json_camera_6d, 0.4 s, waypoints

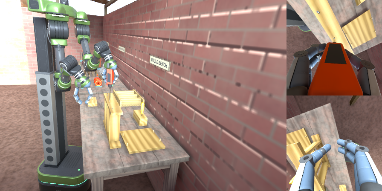R -357 35 1087, -2 98 21, -99 1 -15, 16, tips 0 -17 146, 12 16 147, -12 16 147. L -232 -101 1278, -8 94 32, 95 17 -27, 35, tips 0 27 145, 12 -26 146, -12 -25 146. Base. Camera 745, 8 -95 -31
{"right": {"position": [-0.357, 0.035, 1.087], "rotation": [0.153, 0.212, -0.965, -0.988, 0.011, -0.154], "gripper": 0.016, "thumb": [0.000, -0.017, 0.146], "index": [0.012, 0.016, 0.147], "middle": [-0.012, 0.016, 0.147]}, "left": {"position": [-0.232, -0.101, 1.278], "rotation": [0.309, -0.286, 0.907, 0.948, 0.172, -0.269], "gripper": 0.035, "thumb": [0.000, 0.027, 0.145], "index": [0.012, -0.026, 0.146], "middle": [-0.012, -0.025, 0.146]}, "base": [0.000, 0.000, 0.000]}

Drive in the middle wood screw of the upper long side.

{"right": {"position": [-0.358, 0.035, 1.087], "rotation": [0.162, 0.213, -0.963, -0.986, 0.007, -0.165], "gripper": 0.015, "thumb": [0.000, -0.017, 0.146], "index": [0.012, 0.015, 0.147], "middle": [-0.012, 0.016, 0.147]}, "left": {"position": [-0.233, -0.095, 1.280], "rotation": [0.309, -0.284, 0.907, 0.947, 0.179, -0.267], "gripper": 0.021, "thumb": [0.000, -0.007, 0.129], "index": [0.012, 0.000, 0.137], "middle": [-0.012, 0.002, 0.136]}, "base": [0.000, 0.000, 0.000]}
